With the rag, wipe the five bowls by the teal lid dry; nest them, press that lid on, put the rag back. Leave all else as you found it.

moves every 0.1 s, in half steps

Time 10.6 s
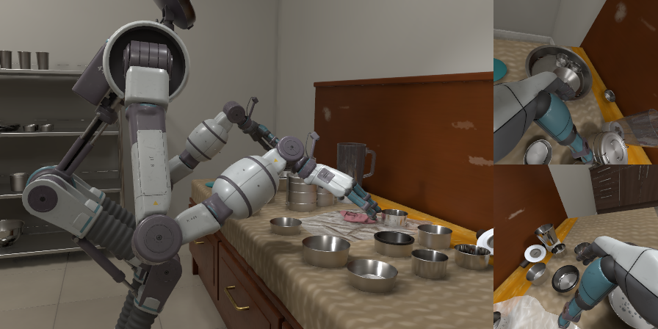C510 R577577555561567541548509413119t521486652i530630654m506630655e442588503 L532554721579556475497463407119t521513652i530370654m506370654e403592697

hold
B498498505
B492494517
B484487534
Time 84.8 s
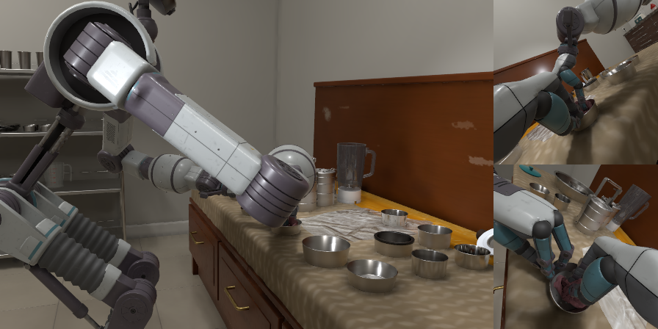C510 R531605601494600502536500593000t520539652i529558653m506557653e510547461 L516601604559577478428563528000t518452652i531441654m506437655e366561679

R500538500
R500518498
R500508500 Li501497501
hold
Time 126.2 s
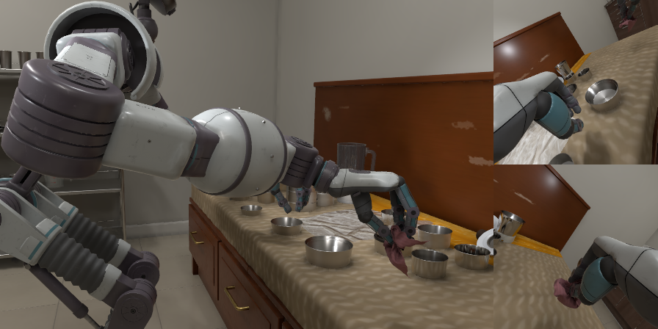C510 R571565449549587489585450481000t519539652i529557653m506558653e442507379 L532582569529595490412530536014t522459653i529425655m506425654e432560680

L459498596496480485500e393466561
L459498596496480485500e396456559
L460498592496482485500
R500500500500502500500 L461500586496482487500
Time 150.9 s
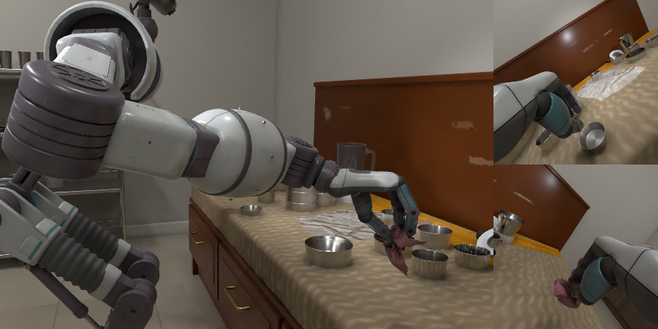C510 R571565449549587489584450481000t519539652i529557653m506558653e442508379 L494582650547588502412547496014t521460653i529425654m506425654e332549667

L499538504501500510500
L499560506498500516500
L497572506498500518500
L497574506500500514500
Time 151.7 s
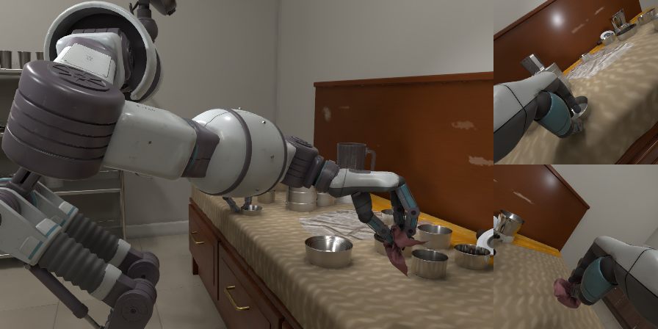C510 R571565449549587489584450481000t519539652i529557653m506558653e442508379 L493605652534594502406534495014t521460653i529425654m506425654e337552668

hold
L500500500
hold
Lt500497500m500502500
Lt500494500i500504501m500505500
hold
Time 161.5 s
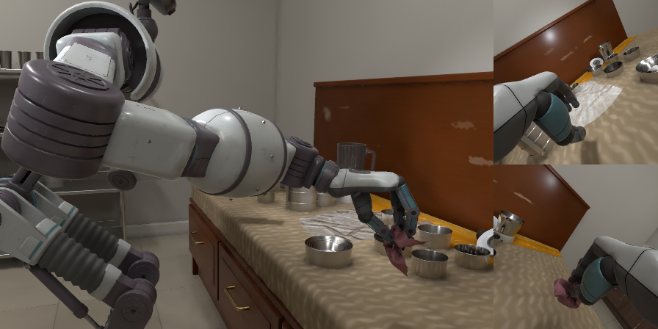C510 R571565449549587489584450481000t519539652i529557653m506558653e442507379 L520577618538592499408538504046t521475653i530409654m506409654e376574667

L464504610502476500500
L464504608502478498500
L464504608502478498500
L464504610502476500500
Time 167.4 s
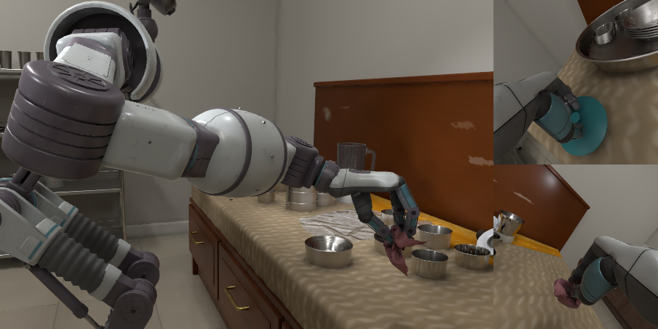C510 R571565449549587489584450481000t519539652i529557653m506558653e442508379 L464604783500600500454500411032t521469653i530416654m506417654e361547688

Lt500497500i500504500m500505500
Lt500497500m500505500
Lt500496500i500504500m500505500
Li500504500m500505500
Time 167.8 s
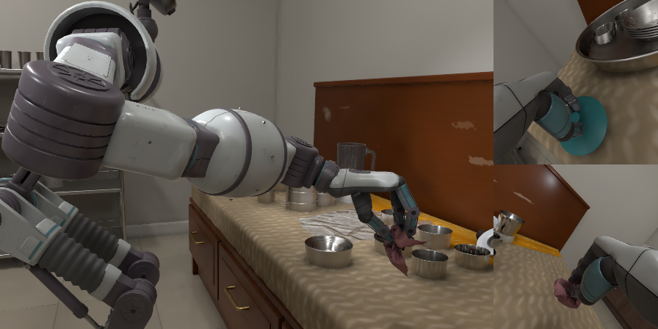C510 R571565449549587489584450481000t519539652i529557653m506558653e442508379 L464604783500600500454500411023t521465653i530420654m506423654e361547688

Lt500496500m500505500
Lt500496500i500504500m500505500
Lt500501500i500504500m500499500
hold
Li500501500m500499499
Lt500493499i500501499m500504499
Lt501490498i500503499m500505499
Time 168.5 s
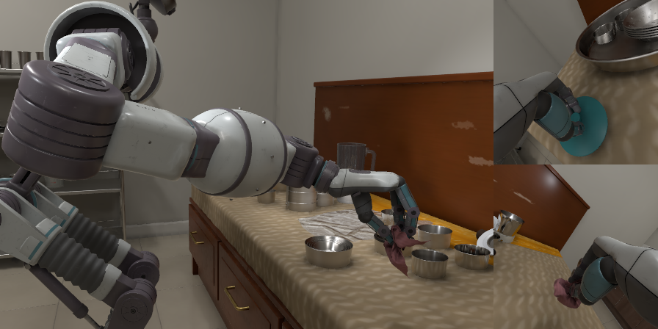C510 R571565449549587489584450481000t519539652i529557653m506558653e442508379 L464604783500600500454500411019t521465653i530424654m506425654e361547688

L500496500t500492498
L500476498t500492498i500504499
L503454492t500491498i500505498m501504498
L512438473500506502500i500506498m501505498
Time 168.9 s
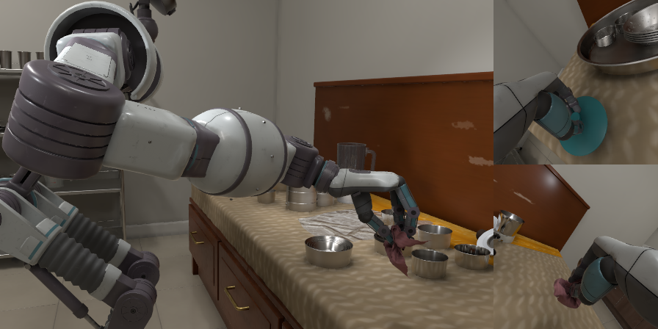C510 R571565449549587489584450481000t519539652i529557653m506558653e442508379 L464599782501600500454500411016t522462653i530425654m506426655e360546689

L519438450500510502500t500491498
L528456423500514500500t500489497e474490495
L535478404498518500500t501488497i499506498m500506498e475500489
L538492394498520500500t501486497i499507498e480506485
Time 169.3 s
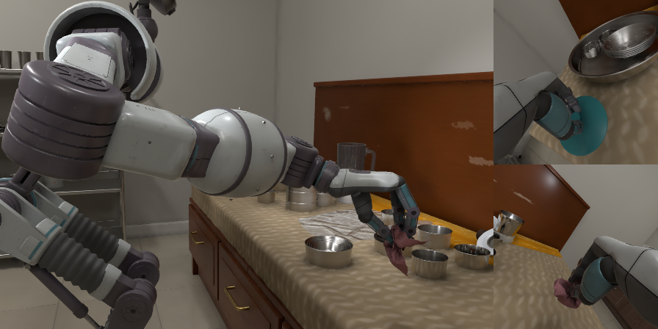C510 R571565449549587489584450481000t519539652i529557653m506558653e442508379 L469590770500600501447501415016t522462653i530425654m506426655e356544688

L538496392498522500500
L540498392498522500500
L540498392498522500500t500487496
L540498392498520500500
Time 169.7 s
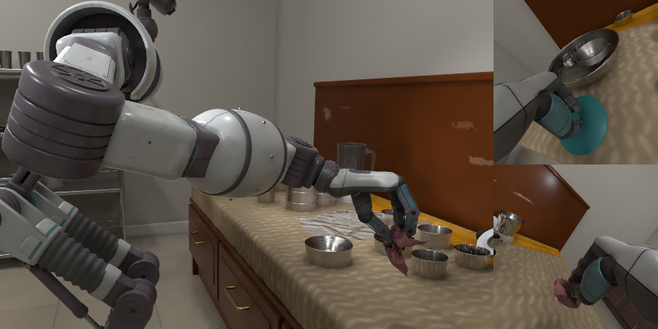C510 R571565449549587489584450481000t519539652i529557653m506558653e442508379 L478589745500600501433501425015t522461653i530425654m506426655e353546685

L540496394498520500500
L540496394498522502500
L540496392498522500500
L540496392498522500500e509498507
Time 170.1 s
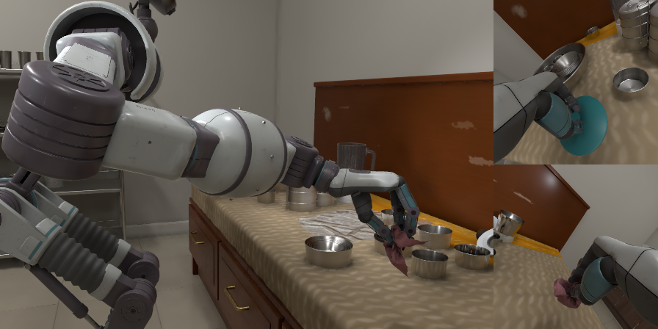C510 R571565449549587489584450481000t519539652i529557653m506558653e442508379 L486588722500600501423500436015t522461653i530425654m506426655e353547684

L538496392498520500500e513498510
L540496394498520500500
L540498394498522500500
L540496394498522500500
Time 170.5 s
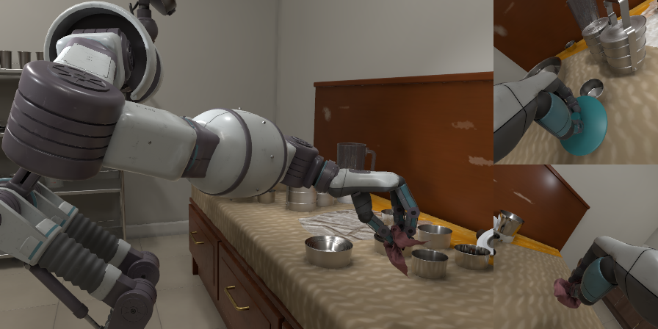C510 R571565449549587489584450481000t519539652i529557653m506558653e442508379 L494587699500600501414500449015t522461653i530425654m506426655e357547686

L540496394498520500500
L540496394498520500500
L540496392498522500500
L540494394498522500500
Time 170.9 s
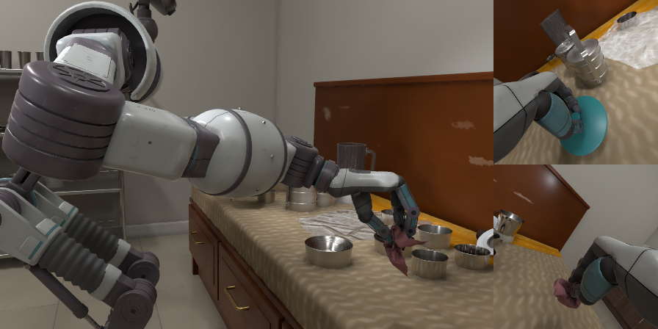C510 R571565449549587489584450481000t519539652i529557653m506558653e442508379 L503586677500600501407500462015t522461653i530425654m506426655e366549689

L540494394498520500500t499488497m501507497
L538496394498520500500
L540496394498522500500
L540496394498522500500
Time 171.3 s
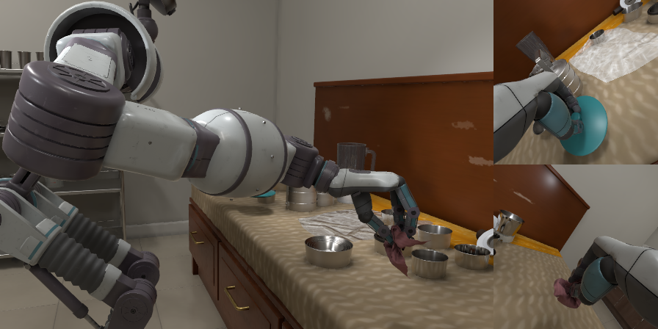C510 R571565449549587489584450481000t519539652i529557653m506558653e442508379 L511585654499600501403500477016t522462653i530425654m506426655e380553690

L540496392498520500500
L538496394498520500500
L540496394498522498500
L540496394498522498500
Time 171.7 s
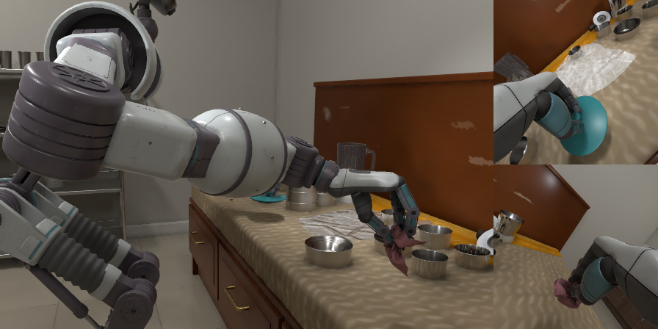C510 R571565449549587489584450481000t519539652i529557653m506558653e442508379 L519585631500600501400500492016t522462653i530425654m506426655e397561685

L540496394498520500500
L540494394498520500500
L538496394498520500500
L538496392498522500500
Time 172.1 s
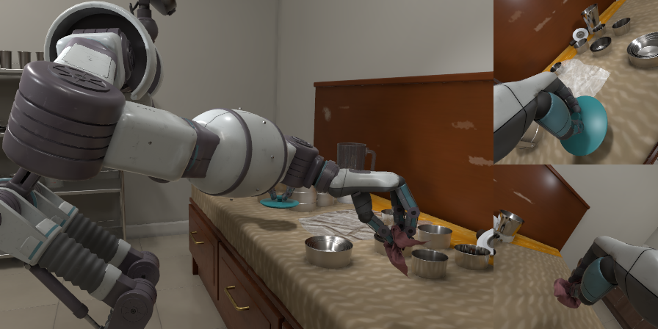C510 R571565449549587489584450481000t519539652i529557653m506558653e442508379 L528584609500600500400500507016t522462653i530425654m506426655e415570675

L538494394500522500500
L538494394500520500500
L538496394498520500500
L540496394498520500500
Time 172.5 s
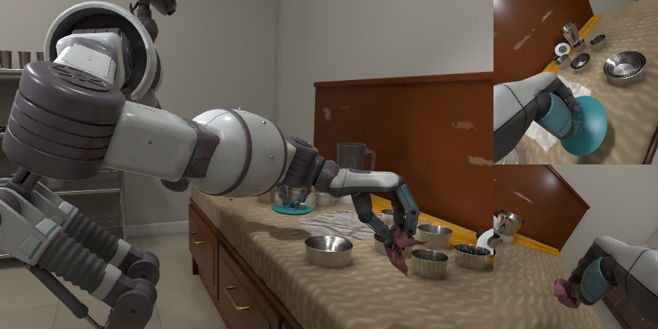C510 R571565449549587489584450481000t519539652i529557653m506558653e442508379 L536583586499600501403499522016t521462653i530425654m506426655e433576662

L540494394498520500500
L538494394498520500500
L538496394498522498500
L540496394498522498500
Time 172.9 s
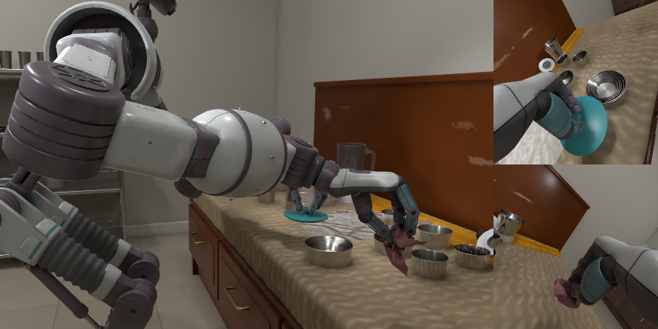C510 R571565449549587489584450481000t519539652i529557653m506558653e442508379 L544582563499600501407499537016t521462653i530425654m506426655e449578647

L540494394498520500500e569494436
L537494398498520500500
L535496404498518500500
L528498423498514498500
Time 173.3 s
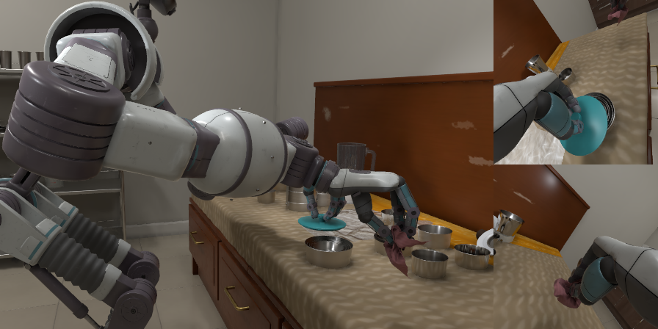C510 R571565449549587489584450481000t519539652i529557653m506558653e442508379 L552581542499600500414499550016t521462653i530425654m506426655e463576633

L519498446498510498500
L510498473
L503498492500502500500
hold
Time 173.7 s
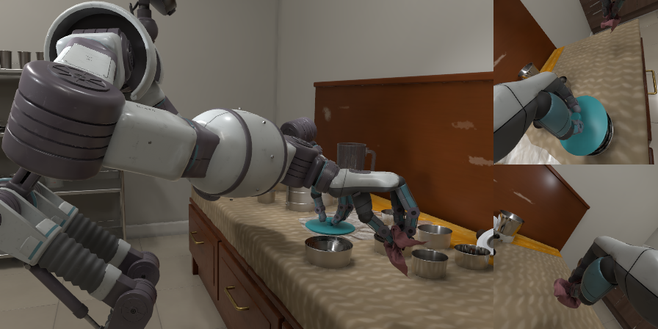C510 R571565449549587489584450481000t519539652i529557653m506558653e442508379 L555581534500600501416500554016t521462653i530425654m506426655e467575628

Lt500487496i500506498m500508496
L500500500498500500500
L500500500
L500504500
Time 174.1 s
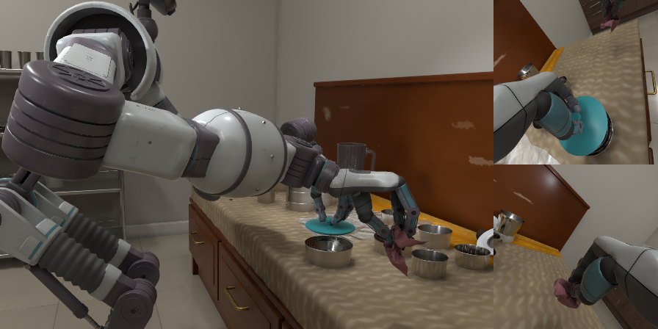C510 R571565449549587489584450481000t519539652i529557653m506558653e442508379 L555581534500600500416500555015t522462653i530425654m506427654e467575628

L500520500
L498538500500500502500
L498546500
L500542500
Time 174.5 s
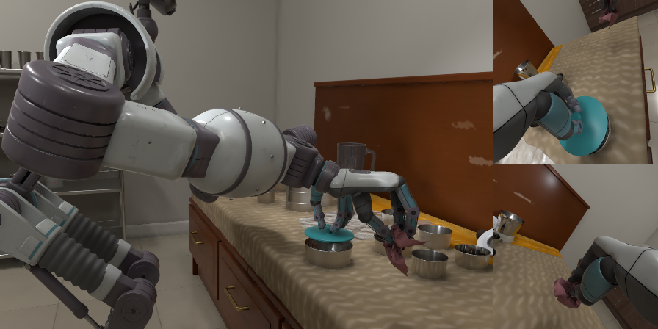C510 R571565449549587489584450481000t519539652i529557653m506558653e442508379 L554587534499600500416499555015t522462653i530425654m506427654e464577628

L500534500
L500526502
L500514500
hold
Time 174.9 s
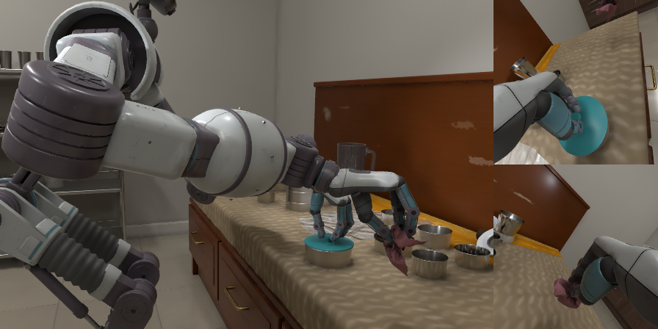C510 R571565449549587489584450481000t519539652i529557653m506558653e442508379 L555592534499600500416499555015t522462653i530426654m506427654e462578628

hold
L500504500
L500512500
L500518502
L500526502
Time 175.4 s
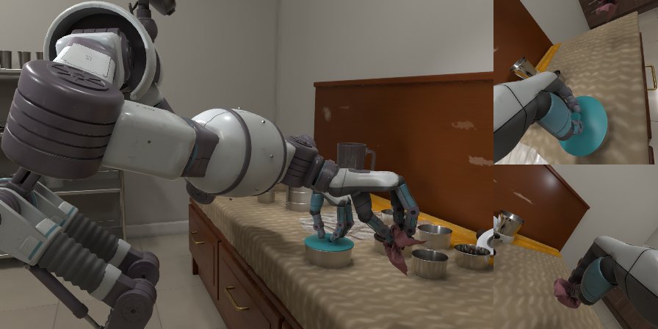C510 R571565449549587489584450481000t519539652i529557653m506558653e442508379 L555593534499600500416500555015t522462653i530426654m506427654e461579628

L500532502
L500538500t501486496i500506498m500504499
L500542502
L500542502
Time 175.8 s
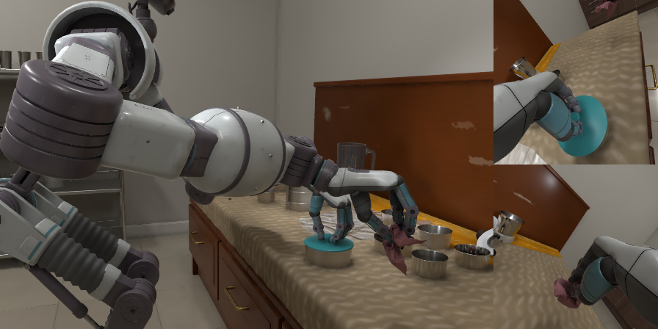C510 R570565449549587489584450481000t519539652i529557653m506558653e442508379 L555594534500600499416500555016t521463652i530426653m505428653e461579628

L500544502
L500546500
hold
L500548502
hold
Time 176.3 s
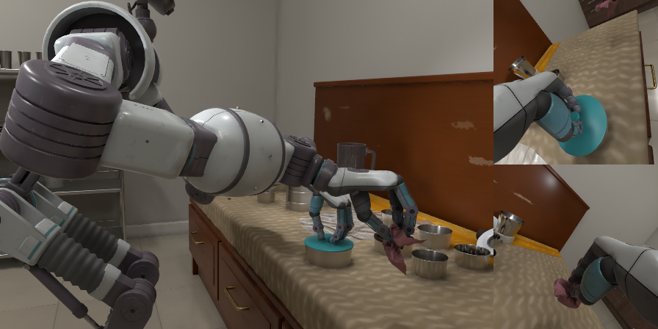C510 R570565449549586489584450481000t519539652i529557653m506558653e442508379 L554594534499600500416499555016t521463652i530426653m505427654e461579628

hold
L500532502
L500518502
L500506500
L500494500
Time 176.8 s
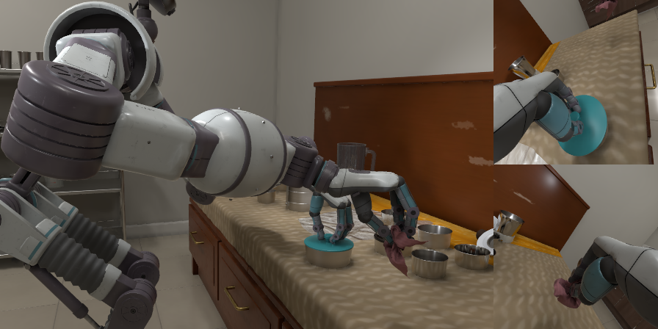C510 R571565449549587489584450481000t519539652i529557653m506558653e442508379 L554594534499600500416499555016t522463652i530426653m505427654e461579628

L500482500
L500476500e509490505
L500476500
L500484500
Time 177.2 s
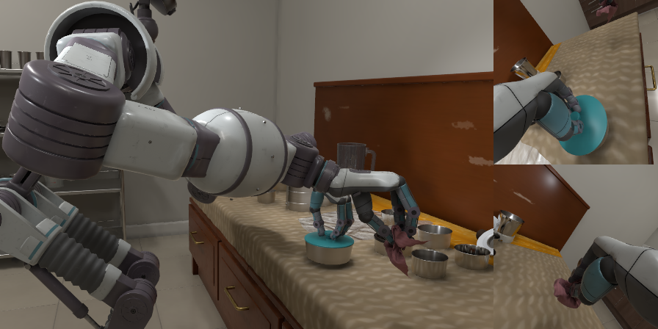C510 R571565449549587489584450481000t519539652i529557653m506558653e442507379 L554591534499600500416499555016t522462652i530425654m505426655e463578628

hold
hold
hold
hold
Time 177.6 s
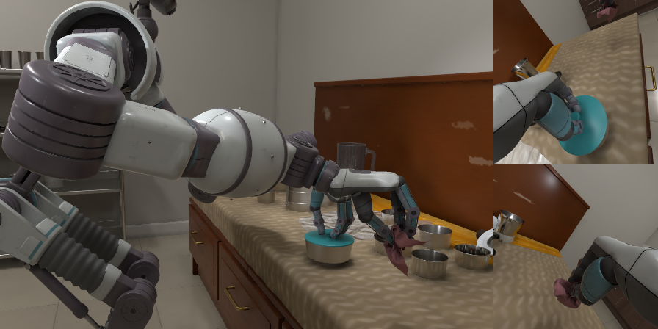C510 R571565449549587489584450481000t519539652i529557653m506558653e442507379 L554590534499600500416499555016t522462652i530425654m505426655e463577628

hold
L500506500
L500514500
L500516500
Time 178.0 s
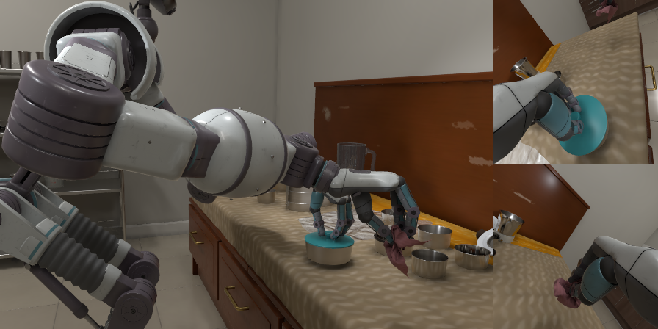C510 R571565449549587489584450481000t519539652i529557653m506558653e442507379 L555592534499600500416499555016t522462652i530425654m505426655e462578628

L500512500
L500506500
L500502500
L500502500
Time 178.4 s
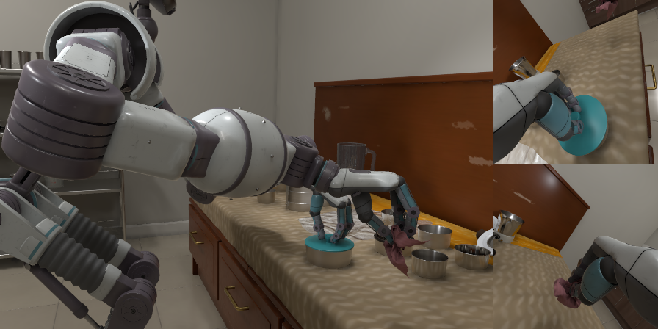C510 R571565449549587489584450481000t519539652i529557653m506558653e442507379 L555594534499600500416499555018t522463653i531424654m505426655e461578628

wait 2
Lt500493499i500504499m501503499
Lt500501500i500501500m500501500
Li500499500m500499500
hold
Lt500500499i500499500m500499500
Lt500501500i500498500m500498500
Lt500505500i500494500m500494500
Lt500510500i499489500m500486499
Lt500510501i499489501m501486500
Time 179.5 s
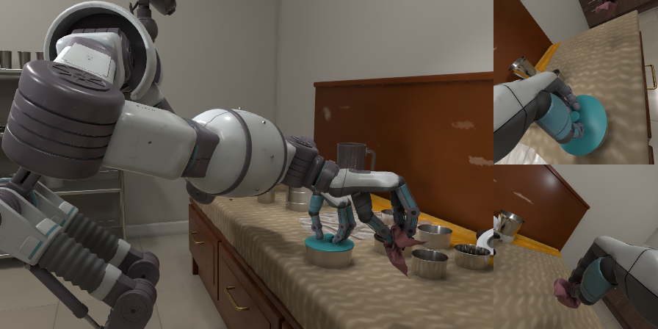C510 R571565449549587489584450481000t519539652i529557653m506558653e442508379 L555594534499600500416499555034t522470652i530416654m505416654e461578628

Lt500506501m501491500
Lt500501500
Lt500499500
R502502512500498500500 L500488502
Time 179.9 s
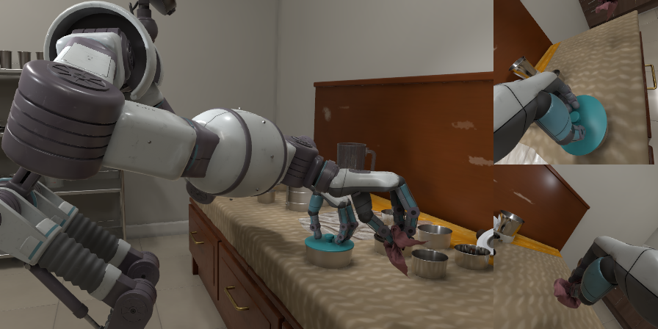C510 R571565449549587489584450481000t519539652i529557653m506558653e442508379 L554594534499600500416499555042t522473653i530411655m506410654e461578628

R506502535500494500500 L497464506500498500500i500498500
R510504562500492500500 L493446521500494498500i500499500
R515506585500488500500 L486440547499490494500
R517508601500486500500e539588543 L476452576499484490500i500501500
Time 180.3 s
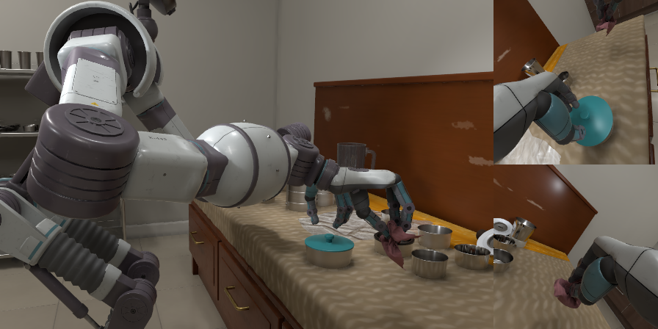C510 R573566463549587492586450487000t519539652i529557653m506558653e445520384 L553583541503600499413503550043t522473653i530410655m506410654e462577631

R518506607500484500500e546582550 L469472597500478488500
R518506609500484500500e548576553 L466488607500476488500
R518508607500484500500 L466492608500476486500
R518508607500484502500 L466492608500476486500
